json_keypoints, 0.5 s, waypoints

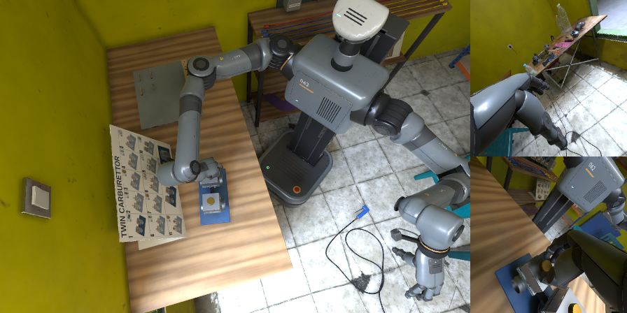R 555 -159 144, 0 1 -100, -95 31 1, 29, tips 17 24 124, 26 69 124, 6 70 125, -13 40 67. L 424 510 238, 1 0 -100, -64 -77 0, 96, tips 17 13 122, 29 -106 123, 6 -107 125, -18 -107 121. Base. Camera 710 148 1064, -27 -28 -92, -65 76 -3
{"right": {"points": [554.9, -160.2, 263.6, 577.8, -166.1, 143.5, 531.4, -151.0, 143.8], "thumb": [17.0, 24.1, 123.9], "index": [25.5, 69.2, 124.5], "middle": [5.6, 69.6, 125.1], "ring": [-13.1, 40.2, 66.7]}, "left": {"points": [423.0, 510.5, 358.2, 386.6, 465.4, 238.2, 460.7, 554.7, 238.3], "thumb": [16.9, 12.6, 122.0], "index": [29.1, -106.0, 123.5], "middle": [5.6, -106.9, 124.6], "ring": [-18.0, -107.0, 121.0]}, "base": [0.0, 0.0, 0.000]}

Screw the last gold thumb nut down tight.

{"right": {"points": [554.3, -160.0, 263.3, 578.5, -165.4, 143.4, 531.2, -154.2, 143.2], "thumb": [17.1, 24.3, 123.9], "index": [25.4, 69.1, 124.4], "middle": [5.6, 69.7, 125.1], "ring": [-13.1, 40.2, 66.8]}, "left": {"points": [422.9, 508.6, 358.5, 386.0, 464.2, 238.4, 460.6, 553.1, 238.7]}, "base": [0.0, 0.0, 0.001]}
